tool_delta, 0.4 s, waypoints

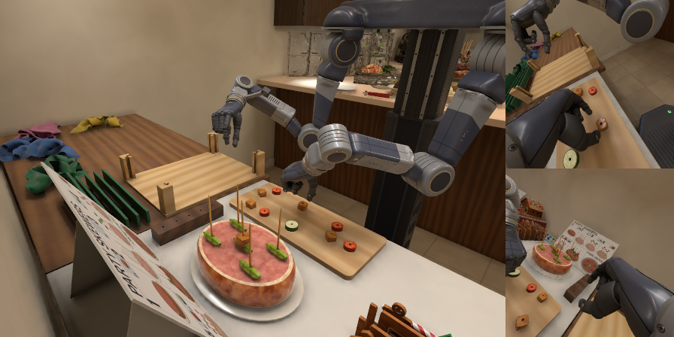R -64 305 839, 2 87 -49, -41 -44 -80, 21, tips 15 22 125, 15 72 125, 7 43 74, -10 40 66, -22 39 59. L 144 418 718, 16 97 16, 70 0 -72, 21, tips 15 -22 124, 15 -72 125, 7 -43 74, -10 -40 66, -21 -39 60. Base. Camera 489, 0 43 90, 100 -1 0

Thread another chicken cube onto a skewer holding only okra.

R500500500500500500499t499500500i500500500m500500499r500500500l500500499 L499500542500500499501t500500500i500500500m500500500r500500501l500500501 B500500500
